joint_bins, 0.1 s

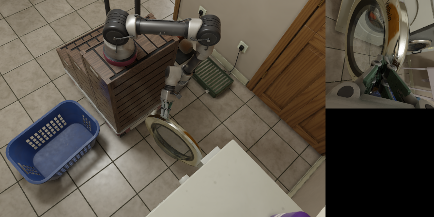R joints -43 76 119 81 -52 -26, 610 -30 602, 50 -60 -63, -25 -79 55, 0. Camera 1009 -540 1948, -29 35 -89, 65 76 8

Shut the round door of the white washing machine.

137 133 134 110 119 138 0
